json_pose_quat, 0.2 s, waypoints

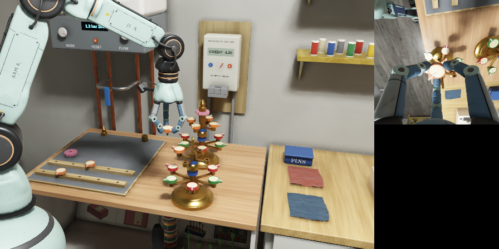R 278 -349 251, -3 3 -100, 80 -60 -4, 30, tips 0 -22 146, 20 12 146, -20 12 146. Base. Camera -695 -660 676, 90 23 -38, 25 -97 0
{"arm": {"position": [0.278, -0.349, 0.251], "rotation": [0.021, -0.895, -0.446, 0.006], "gripper": 0.030, "thumb": [0.000, -0.022, 0.146], "index": [0.020, 0.012, 0.146], "middle": [-0.020, 0.012, 0.146]}, "base": [0.000, 0.000, 0.000]}

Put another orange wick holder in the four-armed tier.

{"arm": {"position": [0.275, -0.454, 0.293], "rotation": [0.020, -0.790, -0.613, 0.016], "gripper": 0.016, "thumb": [0.000, -0.011, 0.141], "index": [0.005, 0.003, 0.138], "middle": [-0.004, 0.002, 0.138]}, "base": [0.001, 0.000, 0.000]}
